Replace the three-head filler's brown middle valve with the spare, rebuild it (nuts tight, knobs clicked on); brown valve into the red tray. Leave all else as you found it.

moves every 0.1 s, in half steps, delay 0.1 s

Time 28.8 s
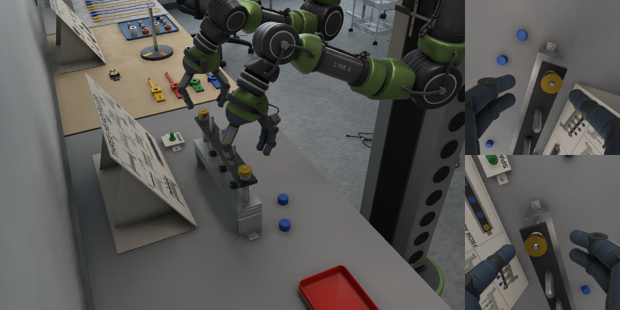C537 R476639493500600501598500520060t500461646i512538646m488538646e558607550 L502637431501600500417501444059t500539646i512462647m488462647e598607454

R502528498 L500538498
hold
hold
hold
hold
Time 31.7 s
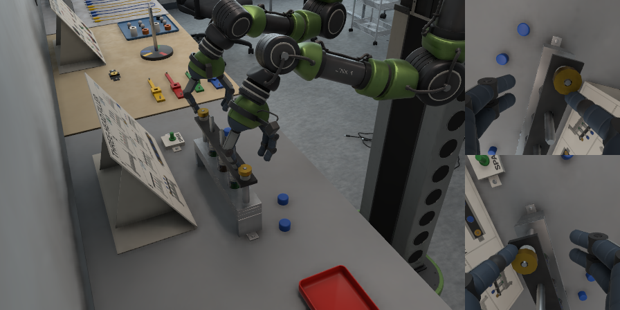C537 R479644495500600499598500521060t500461645i512538646m488538646e562608553 L503643435500600499415500447059t500538646i512462647m488462647e602608455

R577494493 L577500515
R559496542 L546498556t500497500
R521498571t500502500 L501496575t500494500
R473502567t500502500 L454498559t500493500
R436502546t500501500 L424498529t500496500
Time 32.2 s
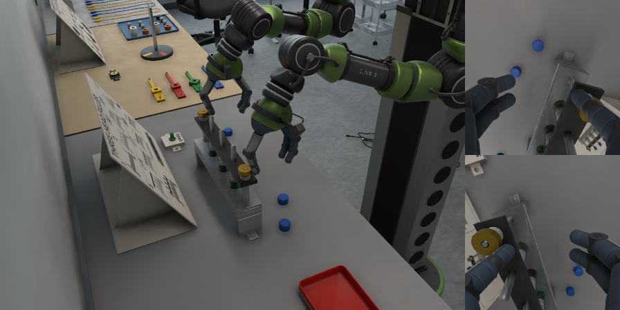C537 R490643496500600499597501522059t500462646i512538646m488538646e567608557 L513643438500600499416499445057t500536646i512462647m488462647e610608455

R427504501 L430502479t500501500
R439502458 L457502442t500505500
R478500433t500493500 L503502430t500508500
R521498426t500493500 L544502437t500509500
R560496455 L572500474
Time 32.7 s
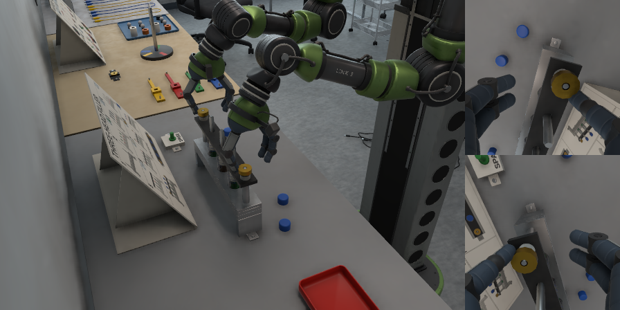C537 R479644495500600499598500521062t500459646i512538646m488538646e562608553 L504643434500600499415500447061t500540645i512462647m488462647e602608455

R575494495 L574498519
R555496543t500502500 L541496557t500497500
R520498569t500503500 L499498574t500495500
R473502567t500504500 L455498557t500494500
R438502547t500501500 L424500529t500497500
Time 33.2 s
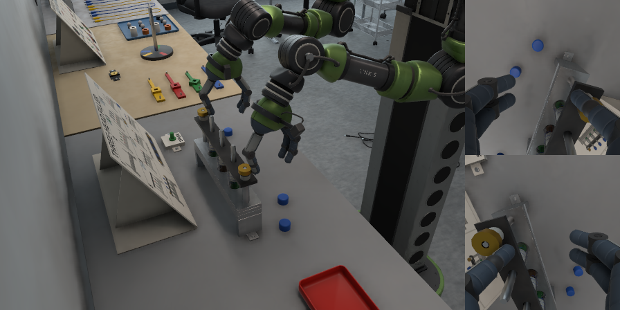C537 R490643494499600500597501523059t500461645i512538646m488538646e566608557 L514643436500600499417500445058t500538645i512462647m488462647e612608456

R427504501 L430502481
R434502460 L451502444t500506501
R453500442t500494501 L474502430t500508501
R469498444t500493501 L488502436t500509501
R478496465 L491500457t500505501
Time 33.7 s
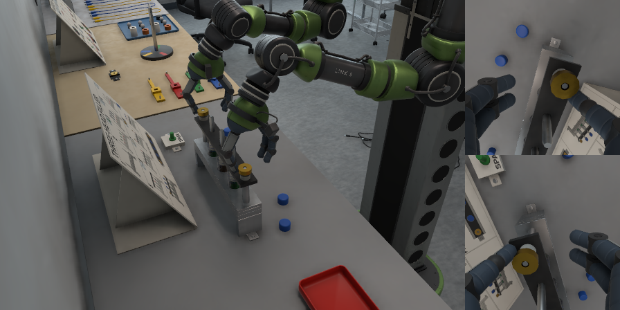C537 R478644495500600499598500521060t500461646i512538646m488538646e561608553 L503643434501600499415500447060t500539645i512462647m488462647e602608455

R479496491t500499500 L484496482t500501500
R481496508t500501499 Lt500499500
L485496504t500498500
Rt500501500 L491498505t500498500
hold
